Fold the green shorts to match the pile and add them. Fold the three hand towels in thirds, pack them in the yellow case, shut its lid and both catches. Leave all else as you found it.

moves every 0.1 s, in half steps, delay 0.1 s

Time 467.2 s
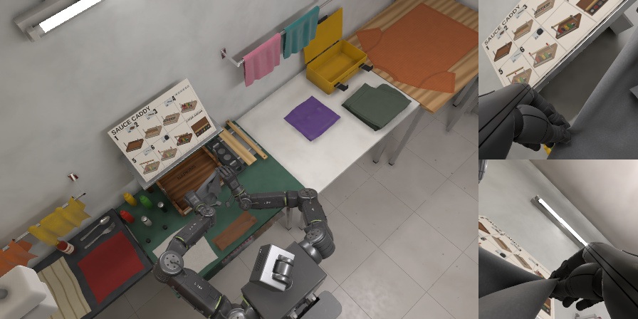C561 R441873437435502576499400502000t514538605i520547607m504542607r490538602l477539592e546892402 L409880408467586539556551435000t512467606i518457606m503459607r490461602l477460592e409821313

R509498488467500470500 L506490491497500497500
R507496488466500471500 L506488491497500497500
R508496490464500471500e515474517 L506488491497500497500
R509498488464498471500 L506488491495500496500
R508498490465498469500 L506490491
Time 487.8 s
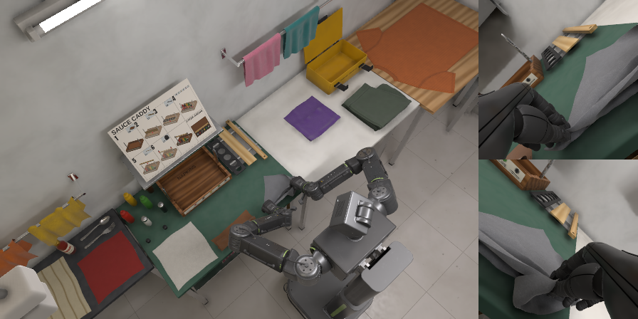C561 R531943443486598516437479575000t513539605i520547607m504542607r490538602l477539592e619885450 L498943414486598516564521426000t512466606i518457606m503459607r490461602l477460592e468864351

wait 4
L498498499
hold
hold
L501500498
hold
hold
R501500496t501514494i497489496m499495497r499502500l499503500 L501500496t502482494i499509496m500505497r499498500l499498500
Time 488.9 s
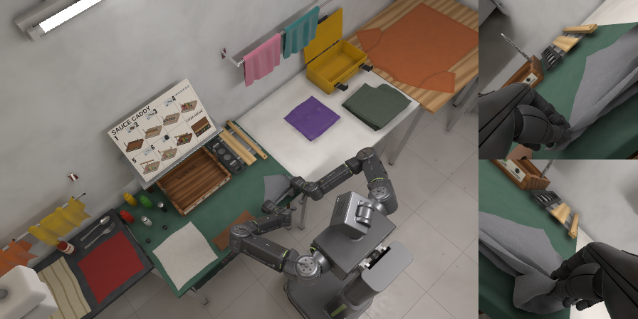C561 R531943443486598516437479575000t513539605i520547607m504542607r490538602l477539592e619885450 L498943415486598516564521426000t512466606i518457606m503459607r490461602l477460592e468864351

R504502495499500497500t500499499i498501499m499506499r499510501l497511502e495494502 L504502495499500497500t501497498i500497500m500493499r499493500l498490501
R505502493t499481500i499515500m499517500r499522501l498521501 L505502493t501514499i500484501m500484500r499478501l499477501
R505502493t500475500i499517500m500525501r500521500l501524499 L506502491t501520499i500482500m501475501r500479500l501477500
R505502493498500499500t500476500i499516499m501518499 L506504491498500499500t500520499i500480498m501483499
R505504493t500488499i499507498r501509499l502508499 L506504491496500499500t500511499i500489498m500491498r501490499l501493499
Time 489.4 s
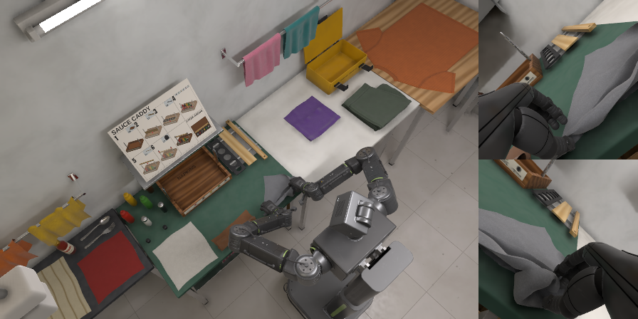C561 R532944442487598515436480575028t513521605i518561607m503561607r489559603l475562592e618885450 L498944414487598515564520426027t513480605i518443606m503439607r489441603l476438593e468864351

R505504493497500497500m500502499l501503500 L505504493l501496499
R505504493 L505502493497500497500i500499500
R505500493 Lr500499500
L504498495
hold
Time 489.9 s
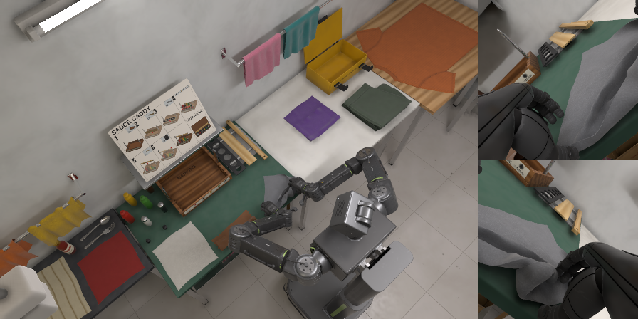C561 R533945441489598514436482575040t513513604i517566605m503566606r490566602l477568592e619885450 L499945413489599513564517425040t513487604i518435605m503434605r490434602l477432592e468864351

R503498497
L501498496
R501496496 L501496496
hold
hold
hold
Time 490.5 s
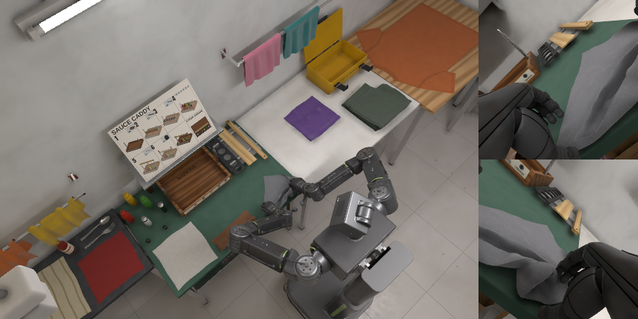C561 R533944441489598514436482575040t513513604i517566605m503566606r490566602l477568592e619885450 L500944412489599513564517425040t513487604i518435605m503434605r490434602l477432592e468864351

hold
R502482501498500499500 L502482501e500484506
R504466501 L504466501498500499500
R503452503496500499500 L503452503
R503446503 L503448503496500499500
R503446503497500497500 L503446503497500497500
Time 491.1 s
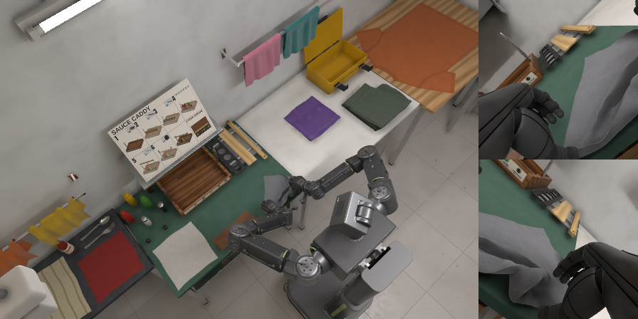C561 R533939441489599512436484575040t513513604i517566605m503566606r490566602l477568592e620883451 L500939413489599512564516425040t513487604i518435605m503434605r490434602l477432592e468861351

R502446507497500497500e500468515 L502446507495500496500e494460500
R495444528494498493500 L492444525494500493500e498452506
R490442552490500492500 L483442547490500492500
R486440572487500489500 L477440564487500490500
R484438580485500488500 L474438571485500488500
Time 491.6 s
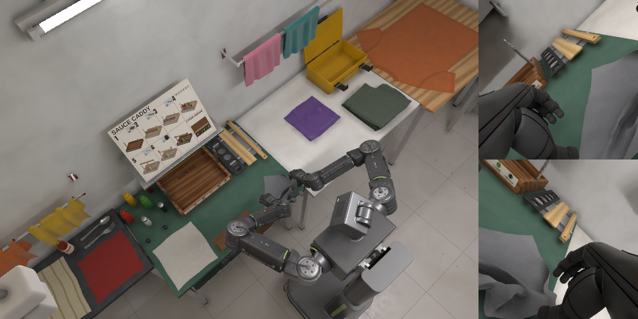C561 R532927448494600507435491576040t513513604i517566605m503566606r490566602l477568592e621874455 L498927419494600507565509424040t513487604i518435605m503434605r490434602l477432592e467850352

R483436581485500488500 L474438571485500488500
R483436581485500488500 L474436571486500486500e513456520
R484436580485500488500 L474436571485500488500e519456527
R484436580485500488500 L474436571487500489500
R485436580485500488500 L474438571487500489500
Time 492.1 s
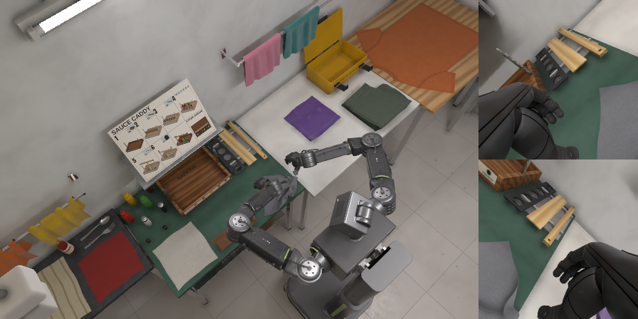C561 R529914465504600496435506576040t513513604i517566605m503566606r490566602l477568592e618864458 L492914434504600495565494424040t513487604i518435605m503434605r490434602l477432592e470841357

R485440576487500490500e468454509 L475440568487502489500
R489456554490500492500e474460507 L482458546
L490476524
L498490506501500498500
R499496497502500501500
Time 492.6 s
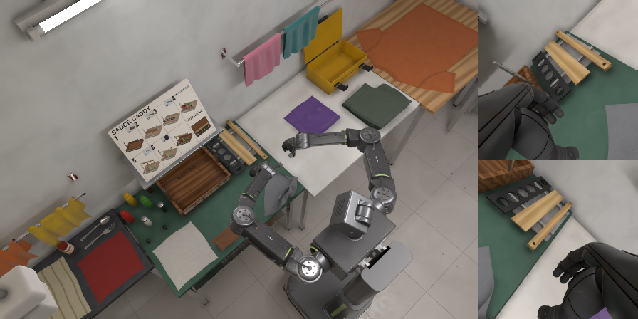C561 R527906476509599489436514575040t513513604i517566605m503566606r490566602l477568592e614857459 L489906443509599489564486424040t513487604i518435605m503434605r490434602l477432592e473839361

R500498496
hold
L499500497
hold
L497500497
hold
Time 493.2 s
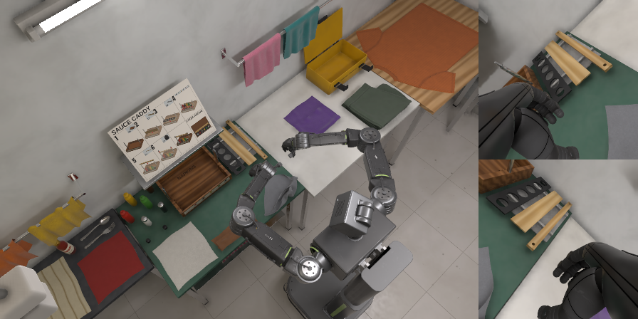C561 R527906476509599490436514575040t513513604i517566605m503566606r490566602l477568592e615857459 L489906443509599490564486425040t513487604i518435605m503434605r490434602l477432592e473839361

hold
hold
hold
R513502501502500501500 L509522510502514501500t500497500i500501500r500502500l500502500
R526506504 L519546523506528502500t500492499i500504500m500502500
R536510506503500503500 L528564533507538503500t500498500i500501500m500501500r500501500
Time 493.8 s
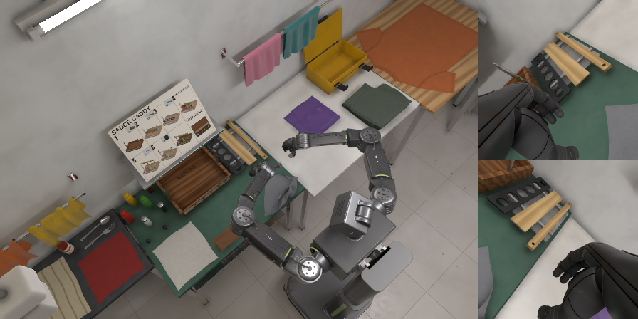C561 R528907476509599490436513575040t513513604i517566605m503566606r490566602l477568592e616858459 L490909445508599490559487421036t513484604i518436605m503435605r490435602l477434592e474841362

R542510508503500503500 L531570536509542504500t500501500m500501500
R540510507503500503500 L531572536509544504500e520550525
R541510505503500503500 L529572535509544504500e524550527
R541510505504500501500 L529570535509544504500e526550526
R541510505504500501500 L529570535509544504500e530554527
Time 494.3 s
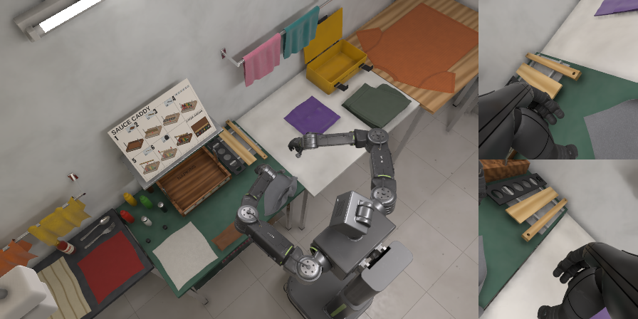C561 R537909478506600492435510576040t513513604i517566605m503566606r490566602l477568592e625859458 L495924453503600493533492406036t513485604i518436605m503436605r490435602l477434592e478851367

R538510507504500501500 L529570535509544504500e533554524
R536510506503500503500 L528570533509540504500
R526506504503500503500 L519560523508528501500
R515504500 L511550511506516500500
L504542501
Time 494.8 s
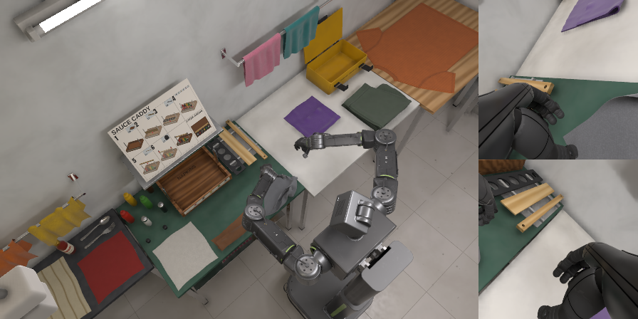C561 R543911480504600495435507576040t513513604i517566605m503566606r490566602l477568592e632859457 L500937460500600497509497400036t513485604i518436605m503436605r490435602l477434592e483859371

L501538498
L501538498
L501534498
L501528496
L500520496
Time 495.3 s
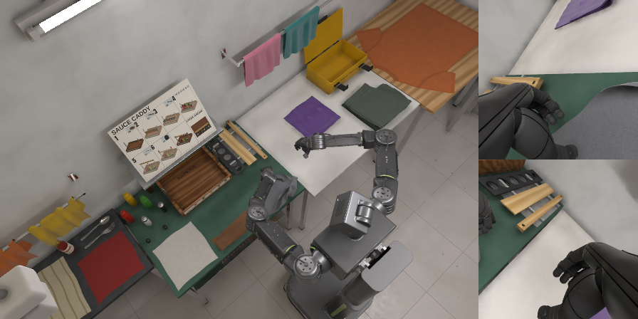C561 R543911480504600495435507576040t513513604i517566605m503566606r490566602l477568592e632859457 L500946460501600498508498400036t513485604i518436605m503436605r490435602l477434592e487867372

L500514496
L499512497
L501512498
L501512496
hold
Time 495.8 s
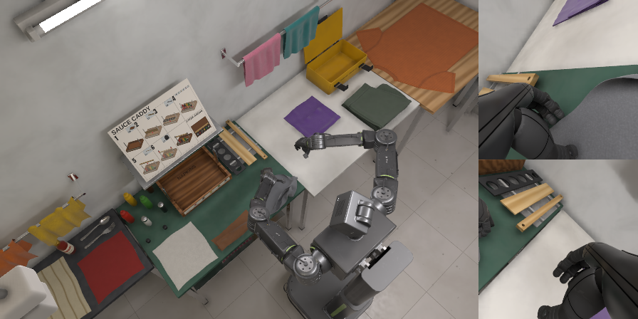C561 R543911480504600495435507576040t513513604i517566605m503566606r490566602l477568592e632859457 L500949460500600498508498400036t513485604i518436605m503436605r490435602l477434592e488869372

hold
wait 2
Lt500496500i500504500m500504500r500505500l500505500
hold
Lt500496500i500504500m500504500r500505500l500505500
Lt500496500i500505500m500504500r500505500l500505500
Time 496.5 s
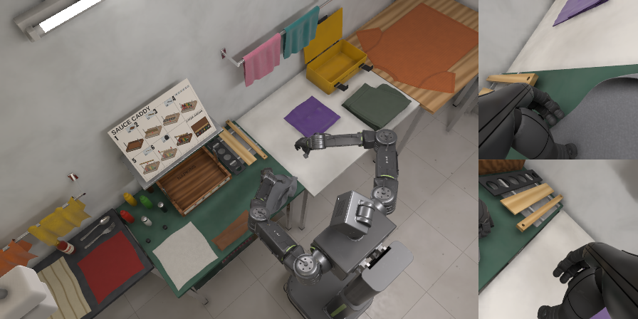C561 R543911480504600495435507576040t513513604i517566605m503566606r490566602l477568592e632859457 L500949460500600499508499400033t513483604i518437605m503438605r490439602l477438592e488869372

Lm500504500r500505500l500505500
Lt500496500m500504500r500505500l500505500
Lt500496500i500505500m500504500r500505500l500505500
Lt500496500i500506500m500504500r500505500l500505500
Lt500496500m500504500r500505500l500505500
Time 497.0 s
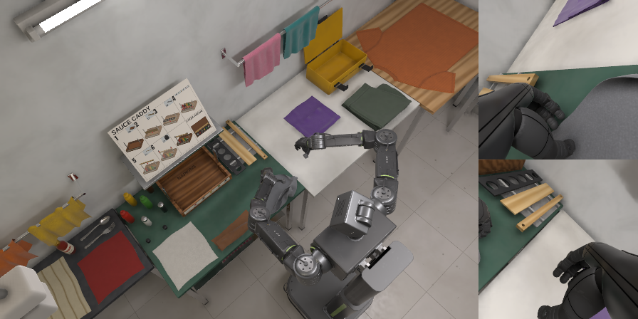C561 R543911480504600495435507576040t513513604i517566605m503566606r490566602l477568592e632859457 L500949460500600499508499400023t513477604i518437606m503444605r490447602l477446592e488869372

Lt500496500i500507499m500504500r500505500l500505500
Lt500496500i500508499m500504500r500505500l500505500
Lt500496500m500505500r500505500l500505500
Lt500496500m500505500r500505500l500505500
Lt500496500i500508499m500505500r500505500l500505500
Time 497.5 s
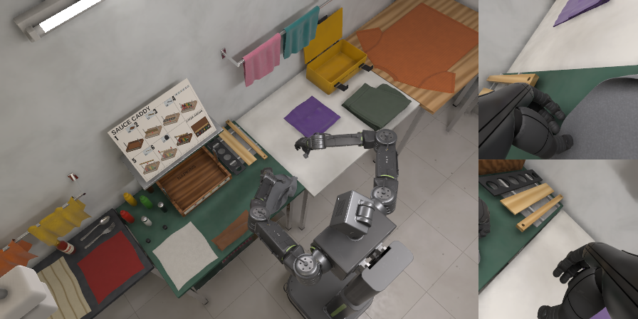C561 R543911480504600495435507576040t513513604i517566605m503566606r490566602l477568592e632859457 L500949461500600499508499400014t513472605i518439606m503450605r489455602l477454592e488869372

Lt499495500m500506500r500505500l500505500
Lt499495500i500506500m500506500r500505500
Lt499495500i500504500m501507499
Lt500494500i500505500m501508499
Lt500494500i500506500m501508499
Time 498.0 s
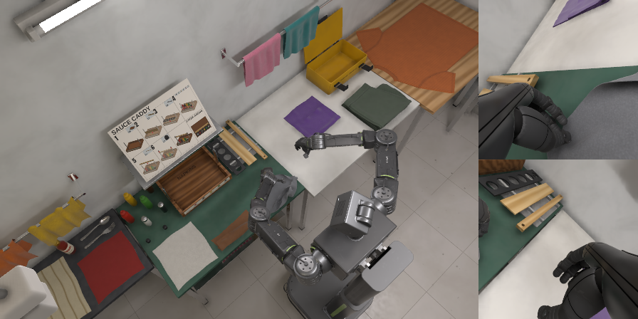C561 R543911480504600495435507576040t513513604i517566605m503566606r490566602l477568592e632859457 L500949461500600499508499400002t512466605i518448605m503454606r489462602l476460592e488869372

Lt500494499i500505500m500507499
Li500506500
Li500506499
Li500507499
Li500508498
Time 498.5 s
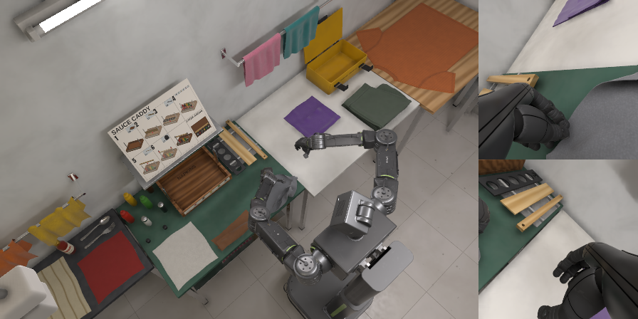C561 R543911480504600495435507576040t513513604i517566605m503566606r490566602l477568592e632859457 L500949461500600499508499400000t512462605i518454606m503460606r489462602l477460592e488869372

Lt501492498i499506498m501503498
Lt501486496i498508497m501504498
Lt502481493i498510496m501506497
hold
hold
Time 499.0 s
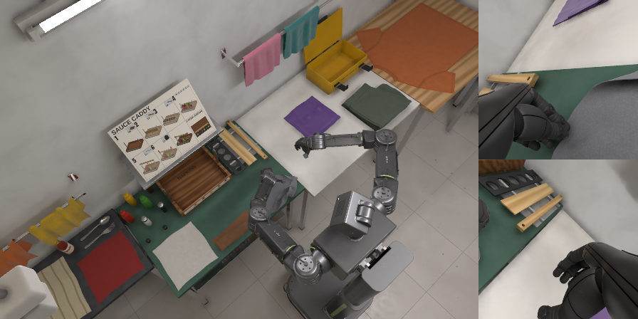C561 R543911480504600495435507576040t513513604i517566605m503566606r490566602l477568592e632859457 L500949460500600499508499400000t511461605i517457606m504461606r489462602l477460592e488869372

hold
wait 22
L502492494500496500500
L502480494502492501500e493484502
L500470496504488501500e489476500
L500466496504488500500
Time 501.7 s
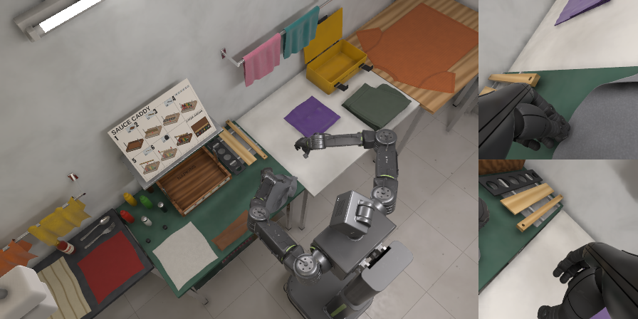C561 R543911480504600495435507576040t513513604i517566605m503566606r490566602l477568592e632859457 L500947460500600499511499401000t512461605i517457606m504462606r489462602l477460592e487867372

L500474496
hold
hold
Lt501502500i500501500m500497500r500496500l500497500
hold
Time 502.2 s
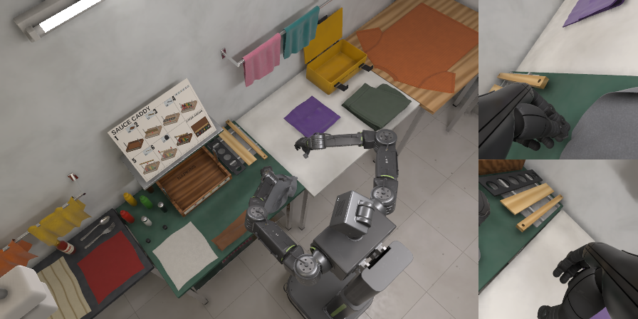C561 R543911480504600495435507576040t513513604i517566605m503566606r490566602l477568592e632859457 L500944460500600501515501401000t512461605i518457606m504462606r489462602l477460592e485865372

Ll500497500
hold
L501498496t500500499m499498500
L502498494
hold
L502498494t500498499i500503499m500499500
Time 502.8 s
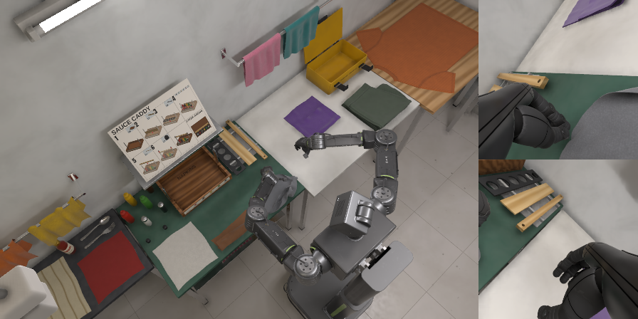C561 R543911480504600495435507576040t513513604i517566605m503566606r490566602l477568592e632859457 L500944460500600501515501401000t512463604i518456606m503459605r489458602l477456592e485865372

Lt501496499i500503499m500501500
Li500503499
Lt501496499
Lt501497499
hold
Lt500498499i500502499
hold
L500498496500498500500r500499500
L502498490500492500500t500505501i500495501m500494501r500493501l499494501
L502496484502484501500t500517501i501484501m500487501r500485501l499484501
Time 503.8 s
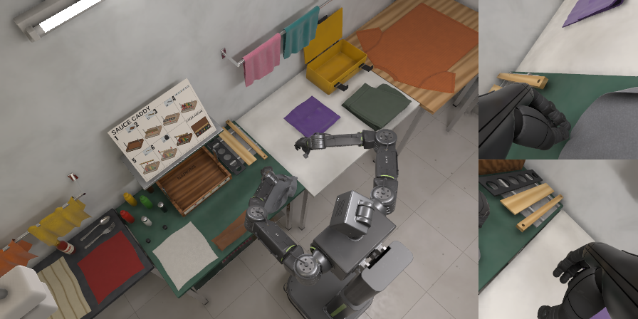C561 R543911480504600495435507576040t513513604i517566605m503566606r490566602l477568592e632859457 L500944460500600501515501401000t512463604i519456606m503459605r489458602l477456592e485865372

L502496479502478501500t500524500i501482500m499478500r500482500l500480500
L502496479502476501500i499483499m501483499r500483499l501484499
L500496478502476501500m501488499
L502496479502476501500m501495500l501496499
L502496479502476501500t501501500i499499499
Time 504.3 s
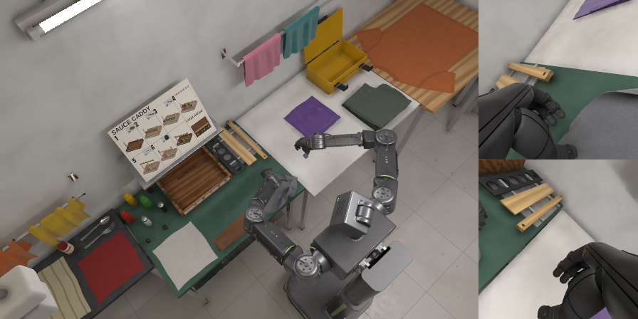C561 R543911480504600495435507576040t513513604i517566605m503566606r490566602l477568592e632859457 L501943456500600502530502405039t512487604i518435606m503436605r489435602l476434592e483866369

L502496479502476501500
L502496479502476501500
L502498479502478501500e500502500
L500504485502484501500
L502508490i500500501
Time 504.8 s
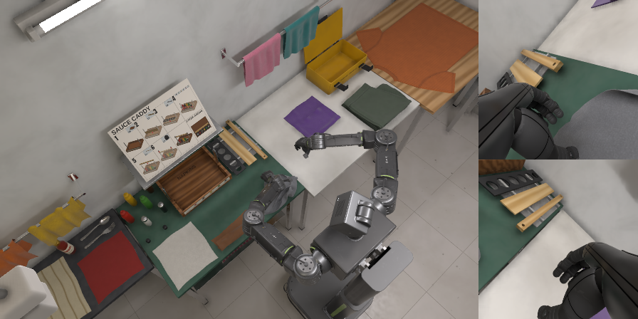C561 R543911480504600495435507576040t513513604i517566605m503566606r490566602l477568592e632859457 L501943453499600503545503411040t513487604i517434605m503435605r489434602l477433591e482867368

L502512494
L501514496
L499514497
L499514497
L500512496
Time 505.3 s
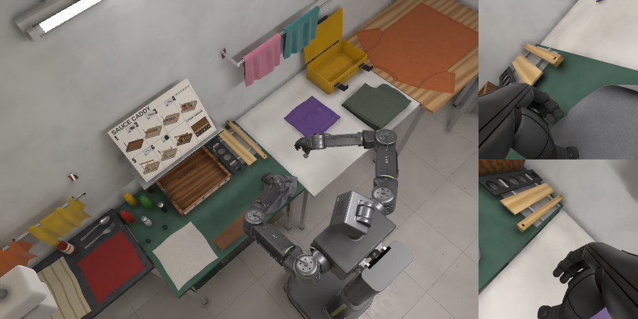C561 R543911480504600495435507576040t513513604i517566605m503566606r490566602l477568592e632859457 L501945452498600503548503412040t513487604i517434606m503435605r489434602l477433591e483868369

L501512496
L501510496
L501510498
L499510497
L499508497
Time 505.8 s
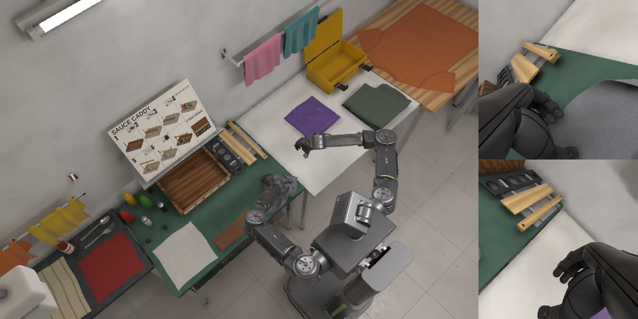C561 R543911480504600495435507576040t513513604i517566605m503566606r490566602l477568592e632859457 L501948452498600503548503412040t513487604i517434606m503435605r489434602l477433591e484870369

hold
hold
hold
Lt500497501i500504500m500504500r500503500l500505500
Lt500495501i500506500m500505500r500505500l500506500
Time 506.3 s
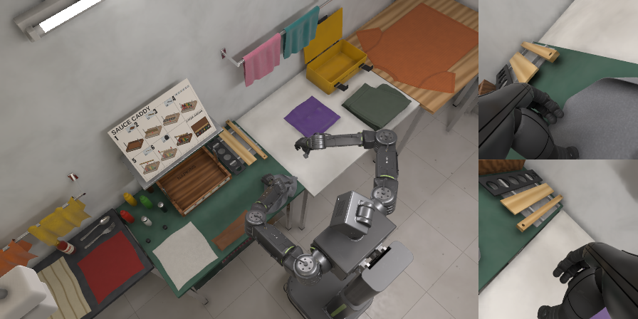C561 R543911480504600495435507576040t513513604i517566605m503566606r490566602l477568592e632859457 L501949452499600503548503412039t513487604i517435606m503435605r489435602l477434591e484871369

Li500506500m500505500r500505500l500506500
L499504497t500494500i500507500m500505500r500505500l500506500
Lt500493500i500507500m500505500r500505500l500505500
Li500507500m500505500r500505500l500505500
Lt500497499i500507499m500506499r500505500l500505500
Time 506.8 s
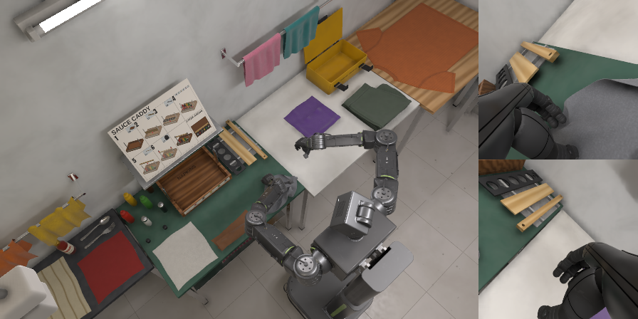C561 R543911480504600495435507576040t513513604i517566605m503566606r490566602l477568592e632859457 L501948452499600503548503412028t512486605i517446606m503443605r489443602l477443591e484870369

Li500507500m500506500r500505500l500505500
Li500506500m500505500r500505500l500504500
L499504497i500506500m500505500r500505500l500504500
Lt500497500i500507499m500505500r500506500l500504500
Li500507499m500505500r500506500l500504500
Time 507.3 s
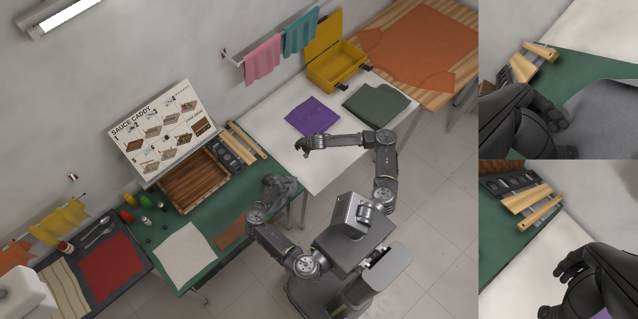C561 R543911480504600495435507576040t513513604i517566605m503566606r490566602l477568592e632859457 L501949452499600503548503412020t512486605i517455606m503451605r489451602l477450591e484871369

Li500506499m500505500r500506500l500505500
Li500504499m500505500r500506500l500505500
Li500503499m500505500r500506500l500505500
Lm500505500r500505500l501505500
Lm500505500
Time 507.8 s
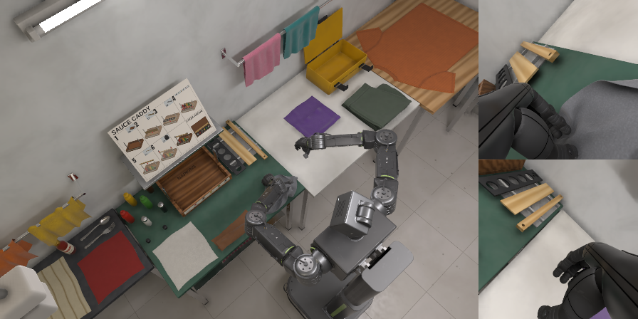C561 R543911480504600495435507576040t513513604i517566605m503566606r490566602l477568592e632859457 L501949452499600503548503412012t512485605i517462604m503458606r489460603l476458592e484871369

Lt501489499i500502499m500501499
Lt501482497i499505498m500502498l500501500
Lt502477495i499507497m500503498
hold
Lt502485496m501503499
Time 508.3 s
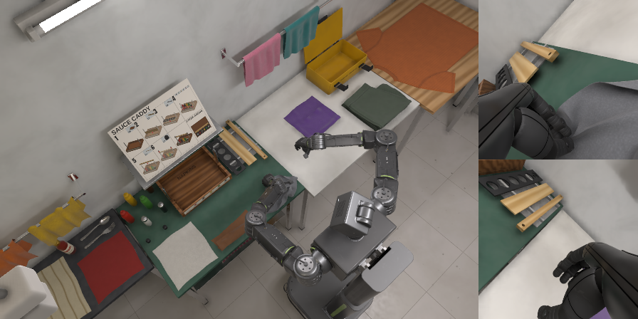C561 R543911480504600495435507576040t513513604i517566605m503566606r490566602l477568592e632859457 L501949452499600503548503412000t512476604i517465603m503462604r489462603l477460592e484871369

Lt502484496
hold
Lm500503499
hold
Lt502484495
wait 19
L498496499
L496490499
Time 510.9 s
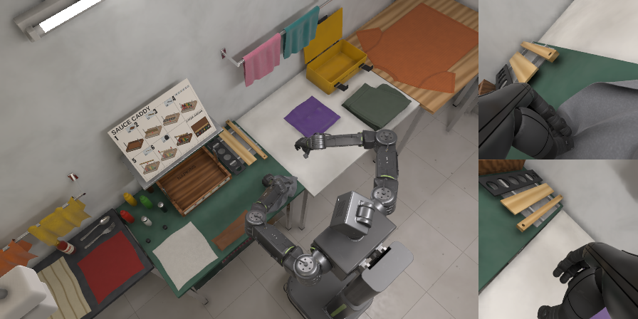C561 R543911480504600495435507576040t513513604i517566605m503566606r490566602l477568592e632859457 L501949452499600503548503412000t512476604i517464603m504463604r489462603l477460592e484871369

L496484499
L497478497
L497476497
L495476496
R495500496 L484472496500498500500e490478498
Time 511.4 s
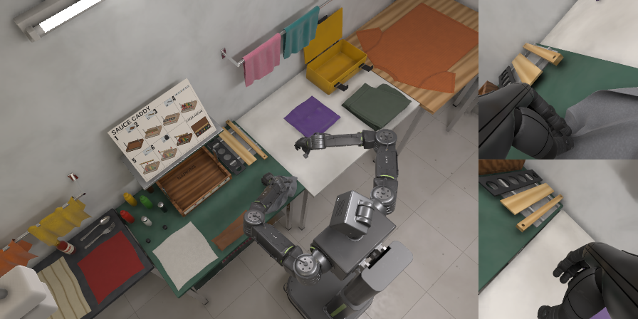C561 R543911480504600495435507576040t513513604i517566605m503566606r490566602l477568592e632859457 L500945452498600503548504412000t513475604i518464603m504463604r489462603l477460592e483868368

R489504496 L472466495500496500500
R485506494 L462460493502496501500
R483506493 L458458492502494501500
R484506492 L456456491502494501500
R484506492 L456456491502494501500
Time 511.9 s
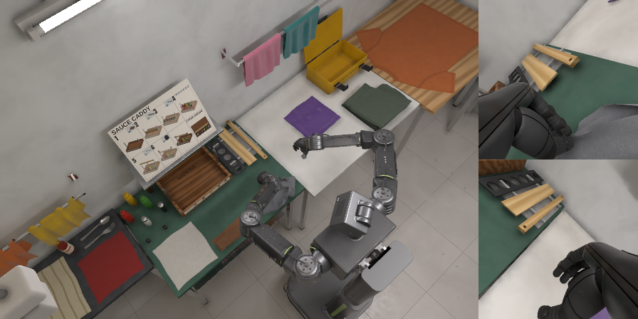C561 R541913479504600495435507576040t513513604i517566605m503566606r490566602l477568592e630860457 L493937451498600504551505414000t513475604i518464603m504463604r489462603l477460592e478863365

R483506493 L458458492502494501500m500503499
R483506493 L457460494502494501500
R480506492 L455474493500494500500
R478508491 L454490492500494500500e490486492
R474510490502500501500 L454502492e493496491
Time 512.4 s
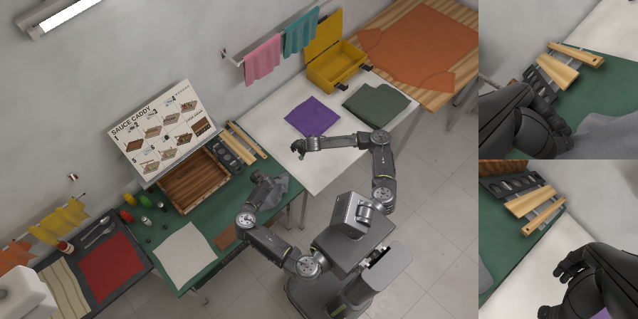C561 R537914478504600495435507576040t513513604i517566605m503566606r490566602l477568592e626861458 L484931450498600505554505416000t513475604i518464603m503464604r489462603l477460592e474859362

R475510492 L454506492500496500500e495500496
R475510492 L454508492500496500500
R476510490 L454508492500494500500
R474510490502500501500 L454508492499494502500
R474510490 L454508492
